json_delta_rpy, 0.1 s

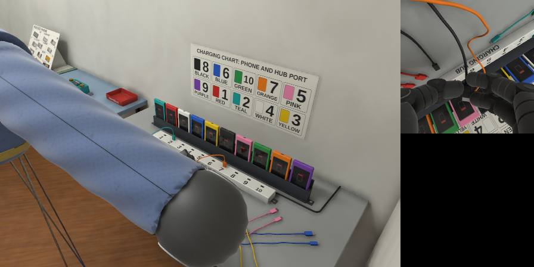R 616 -314 943, 78 25 -57, 13 83 54, 5, tips 0 -17 159, 15 8 161, -15 14 160. Base. Camera 39 -950 1661, 58 61 -54, 73 -69 1

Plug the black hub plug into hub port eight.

{"arm": {"position": {"x": 2.4, "y": -7.9, "z": 1.0}, "rotation": {"roll": 8.5, "pitch": -0.3, "yaw": -4.9}, "grip": 0.00}}
